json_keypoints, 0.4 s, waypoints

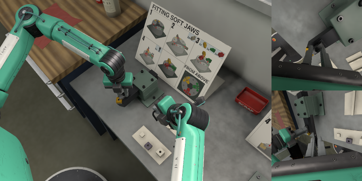R 643 -10 193, -18 69 -70, 17 -68 -71, 6. L 573 167 118, 0 0 -100, 84 -54 0, 22. Base. Camera 485 -362 944, 14 52 -84, 88 -46 -13
{"right": {"points": [664.1, -92.1, 277.1, 640.4, -0.7, 201.9, 644.8, -18.7, 183.3]}, "left": {"points": [573.4, 167.1, 237.6, 590.5, 155.8, 117.5, 555.4, 178.2, 117.6]}, "base": [0.0, 0.0, 0.000]}

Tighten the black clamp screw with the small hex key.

{"right": {"points": [664.0, -92.2, 277.3, 640.8, -2.9, 199.8, 644.1, -16.6, 185.7]}, "left": {"points": [588.7, 162.7, 271.9, 599.7, 148.4, 151.4, 561.6, 165.1, 153.2]}, "base": [0.0, 0.1, 0.000]}
